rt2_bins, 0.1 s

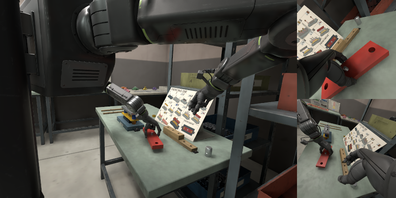R 424 -259 230, -21 31 -93, 82 57 0, 40, tips 12 13 105, 20 65 106, 5 66 106, -8 34 55, -17 33 50. L 451 -32 38, -1 0 -100, -81 59 0, 50, tips 13 -8 105, 19 -70 106, 4 -70 105, -8 -34 51, -18 -33 46. Base. Camera -130 -477 372, 76 63 -18, 64 -77 4

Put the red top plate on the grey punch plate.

0 128 128 128 128 128 128 128 128 128 128 128 128 128 128 128 128 128 128 128 128 128 128 129 132 142 128 128 128 143 128 128 128 128 127 128 128 128 128 128 128 127 128 127 127 128 128 128
